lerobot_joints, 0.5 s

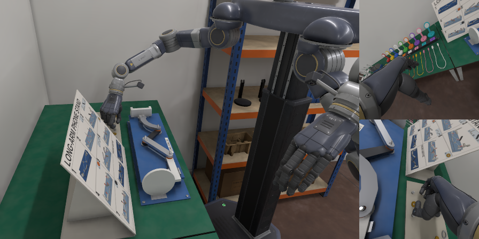R joints 68 75 -108 72 -66 45 120, 508 -328 51, -1 0 -100, 65 76 0, 12, tips 17 28 105, 18 66 106, 6 43 73, -10 40 65, -21 39 59. L joints 91 49 -41 123 65 -110 -1, 337 397 279, 0 0 -100, -100 0 0, 96, tips 15 12 123, 21 -106 124, 4 -106 125, -13 -107 122, -28 -104 102. Torso joints 619. Base. Camera 781 628 613, -47 -75 -47, -87 50 6
{"right_j1.pos": 67.8, "right_j2.pos": 74.5, "right_j3.pos": -108.1, "right_j4.pos": 72.2, "right_j5.pos": -65.7, "right_j6.pos": 44.6, "right_j7.pos": 119.6, "right_grip.pos": 12, "right_thumb_x.pos": 16.9, "right_thumb_y.pos": 27.9, "right_thumb_z.pos": 105.3, "right_index_x.pos": 17.6, "right_index_y.pos": 65.6, "right_index_z.pos": 106.1, "right_middle_x.pos": 6.1, "right_middle_y.pos": 43.3, "right_middle_z.pos": 73.2, "right_ring_x.pos": -9.9, "right_ring_y.pos": 40.2, "right_ring_z.pos": 64.7, "right_little_x.pos": -21.2, "right_little_y.pos": 39.2, "right_little_z.pos": 58.5, "left_j1.pos": 90.7, "left_j2.pos": 49.0, "left_j3.pos": -40.8, "left_j4.pos": 123.0, "left_j5.pos": 64.7, "left_j6.pos": -109.8, "left_j7.pos": -0.8, "left_grip.pos": 100, "left_thumb_x.pos": 15.1, "left_thumb_y.pos": 12.0, "left_thumb_z.pos": 123.1, "left_index_x.pos": 21.1, "left_index_y.pos": -105.7, "left_index_z.pos": 124.2, "left_middle_x.pos": 4.0, "left_middle_y.pos": -106.2, "left_middle_z.pos": 125.3, "left_ring_x.pos": -12.5, "left_ring_y.pos": -106.9, "left_ring_z.pos": 121.5, "left_little_x.pos": -28.1, "left_little_y.pos": -104.4, "left_little_z.pos": 102.2, "t1.pos": 619.4, "forward.pos": 0.0, "left.pos": 0.0, "turn_left.pos": 0.0}

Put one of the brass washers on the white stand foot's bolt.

{"right_j1.pos": 68.9, "right_j2.pos": 75.6, "right_j3.pos": -114.3, "right_j4.pos": 74.3, "right_j5.pos": -70.7, "right_j6.pos": 31.9, "right_j7.pos": 135.9, "right_grip.pos": 15, "right_thumb_x.pos": 17.0, "right_thumb_y.pos": 25.5, "right_thumb_z.pos": 106.2, "right_index_x.pos": 16.7, "right_index_y.pos": 68.4, "right_index_z.pos": 107.8, "right_middle_x.pos": 6.1, "right_middle_y.pos": 43.4, "right_middle_z.pos": 74.6, "right_ring_x.pos": -9.9, "right_ring_y.pos": 40.2, "right_ring_z.pos": 66.0, "right_little_x.pos": -21.2, "right_little_y.pos": 39.3, "right_little_z.pos": 59.4, "left_j1.pos": 90.5, "left_j2.pos": 49.3, "left_j3.pos": -40.6, "left_j4.pos": 123.0, "left_j5.pos": 64.9, "left_j6.pos": -109.9, "left_j7.pos": -0.5, "left_grip.pos": 100, "left_thumb_x.pos": 15.1, "left_thumb_y.pos": 12.0, "left_thumb_z.pos": 123.1, "left_index_x.pos": 21.1, "left_index_y.pos": -105.7, "left_index_z.pos": 124.2, "left_middle_x.pos": 4.0, "left_middle_y.pos": -106.2, "left_middle_z.pos": 125.3, "left_ring_x.pos": -12.5, "left_ring_y.pos": -106.9, "left_ring_z.pos": 121.5, "left_little_x.pos": -28.1, "left_little_y.pos": -104.4, "left_little_z.pos": 102.2, "t1.pos": 617.9, "forward.pos": 0.2, "left.pos": -0.2, "turn_left.pos": 0.0}
